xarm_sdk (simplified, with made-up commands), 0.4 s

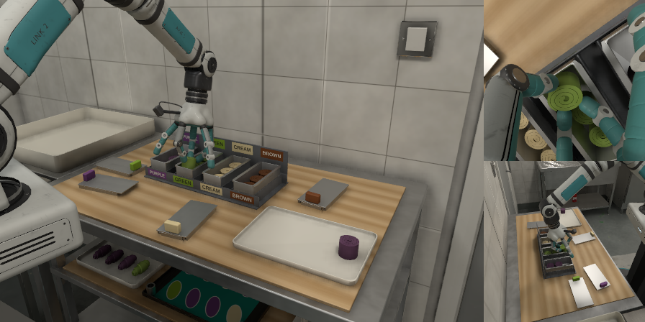R 579 169 86, -26 -5 -96, 94 20 -27, 32, tips 0 -24 145, 93 -30 143, 15 20 146, -13 19 146, -94 -30 143. Base. Camera -31 -641 492, 65 65 -39, 70 -71 -2
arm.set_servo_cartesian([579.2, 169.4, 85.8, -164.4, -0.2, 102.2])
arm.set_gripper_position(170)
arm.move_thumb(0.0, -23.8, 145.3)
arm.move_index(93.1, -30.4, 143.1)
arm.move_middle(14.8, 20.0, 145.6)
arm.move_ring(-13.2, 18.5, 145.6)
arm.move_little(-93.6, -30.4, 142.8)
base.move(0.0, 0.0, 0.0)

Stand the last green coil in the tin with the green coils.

arm.set_servo_cartesian([577.3, 168.6, 80.3, -164.4, -0.2, 102.2])
arm.set_gripper_position(90)
arm.move_thumb(0.0, -21.7, 144.3)
arm.move_index(93.1, -30.5, 143.0)
arm.move_middle(13.8, 18.0, 145.6)
arm.move_ring(-11.5, 15.7, 144.1)
arm.move_little(-93.2, -30.4, 143.0)
base.move(0.0, 0.1, 0.0)
